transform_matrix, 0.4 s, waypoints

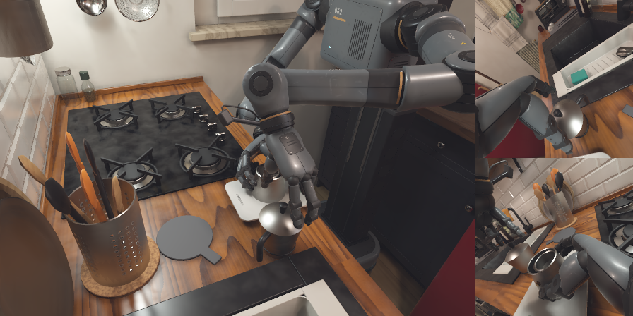R 520 255 45, -3 91 -40, 100 3 1, 71, tips 17 3 124, 27 88 125, 6 91 124, -14 43 56. L 572 412 127, 0 0 -100, 16 -99 0, 96, tips 17 13 122, 29 -104 124, 6 -107 125, -13 -40 67. Camera 827 773 536, -32 -75 -58, -92 38 2
right matrix: -0.019 0.999 -0.028 0.520 0.404 0.033 0.914 0.255 0.914 0.006 -0.405 0.045; gripper: 0.071; thumb: 0.017 0.003 0.124; index: 0.027 0.088 0.125; middle: 0.006 0.091 0.124; ring: -0.014 0.043 0.056
left matrix: 0.987 0.163 -0.004 0.572 0.163 -0.987 -0.002 0.412 -0.004 0.001 -1.000 0.127; gripper: 0.096; thumb: 0.017 0.013 0.122; index: 0.029 -0.104 0.124; middle: 0.006 -0.107 0.125; ring: -0.013 -0.040 0.067

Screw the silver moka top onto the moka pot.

right matrix: -0.019 0.999 -0.028 0.520 0.405 0.033 0.914 0.256 0.914 0.006 -0.405 0.044; gripper: 0.056; thumb: 0.019 0.037 0.120; index: 0.026 0.072 0.124; middle: 0.006 0.074 0.122
left matrix: 0.987 0.162 0.001 0.571 0.162 -0.987 -0.008 0.414 0.000 0.008 -1.000 0.086; index: 0.029 -0.106 0.124; middle: 0.006 -0.106 0.125; ring: -0.013 -0.040 0.066
